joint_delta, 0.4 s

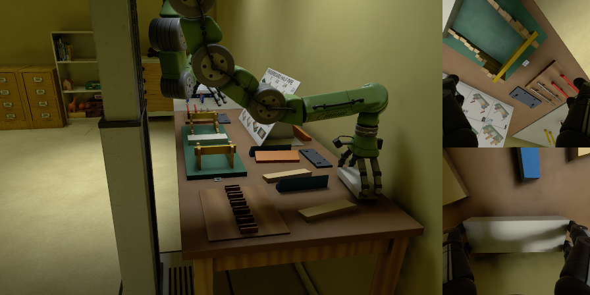R joints 1 16 25 55 139 120 55, 575 -205 810, 0 0 -100, 11 99 0, 126, tips 18 -86 139, 18 87 138, -18 87 139, -18 -87 138. L joints 66 -52 55 117 55 -141 -61, 179 416 927, 7 16 -98, -65 76 8, 126, tips 18 96 132, 18 -96 133, -18 -96 132, -18 96 133. Torso joints 739. Base. Camera 34 -981 1259, 14 92 -37, 99 -15 0

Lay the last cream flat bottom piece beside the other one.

R403402638559395665321500t500507503i500490505m500488506r500512506 Lt500500500i500501500m500501500r500500500 B500500500
